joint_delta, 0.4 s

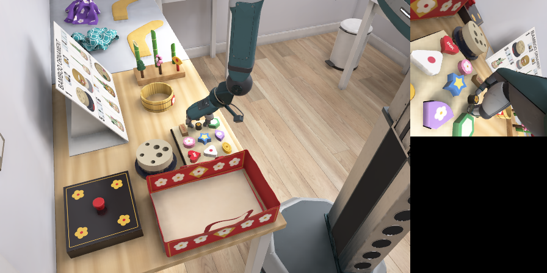R joints 13 98 82 -41 -31, 544 -112 42, 6 -33 -94, 98 20 0, 17, tips 15 24 125, 15 70 126, 7 43 73. Torso joints 979. Base. Camera 479 674 780, 4 -70 -71, -100 -6 0

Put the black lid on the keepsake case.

R490458548485507501t500500500i500499500m500501501 B500500500
